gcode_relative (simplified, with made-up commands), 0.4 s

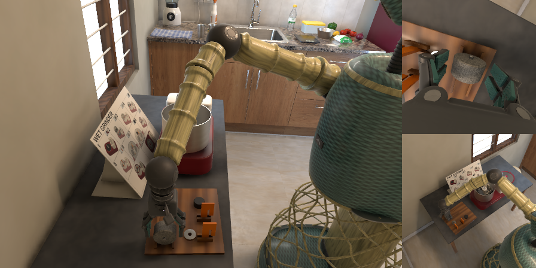R 724 239 70, -1 1 -100, 100 3 -1, 88. Base. Camera 651 792 803, -3 -83 -56, -100 1 5

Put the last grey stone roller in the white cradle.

G91 G1 X0.6 Y-0.1 Z-0.8 A-0.3 B-0.3 C0.0 S47.8
